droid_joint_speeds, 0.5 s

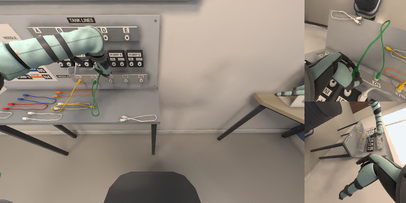R joints -19 81 59 112 149 -101 -35, 343 -443 1155, 45 -12 -88, 26 97 0, 60, tips 13 -11 103, 13 89 104, 5 36 63. L joints 96 60 -78 86 110 -99 -30, 597 275 1069, 44 68 -58, 1 65 76, 2, tips 15 -29 90, 15 -50 91, 6 -38 52. Torso joints 257. Base. Head 0 43. Camera 133 -1 1380, 65 0 -76, 0 -100 0

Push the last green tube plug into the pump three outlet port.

[0.00, 0.00, 0.00, 0.00, 0.00, 0.00, 0.00, 0.25, 0.000, 0.000, 0.000, 0.000, 0.000, 0.000, 0.000, 0.000, 0.000, 0.00, -0.16, 0.03, -0.33, -0.01, 0.01, -0.19, 1.00, 0.000, 0.006, 0.004, -0.001, -0.006, 0.004, 0.000, 0.000, 0.000, 0.000, 0.000, 0.000, 0.000, 0.00, 0.00]
